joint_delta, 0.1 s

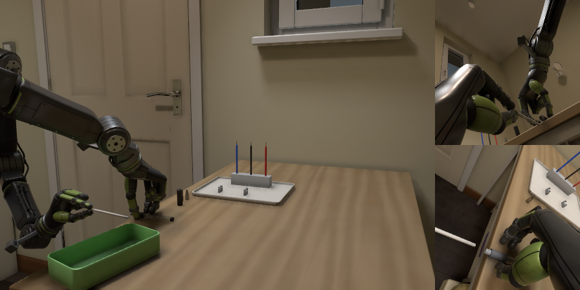R joints 87 1 -119 60 -54 30 144, 525 112 15, -2 0 -100, 24 97 0, 27, tips 15 26 124, 23 68 125, 6 68 125, -10 41 65, -22 39 58. L joints -16 14 -32 81 27 72 -26, 367 124 5, 100 -7 0, 0 0 -100, 0, tips 16 -38 124, 16 -53 126, 6 -44 64, -10 -42 57, -22 -41 52. Torso joints 369. Base. Camera 929 -666 317, -27 95 -17, 96 27 -2

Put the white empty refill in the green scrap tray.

R513503499511502503508501t500500500i500500500m500500500r500500501l501500501 Lt502493498i502508497m500500500r500501501l501500500
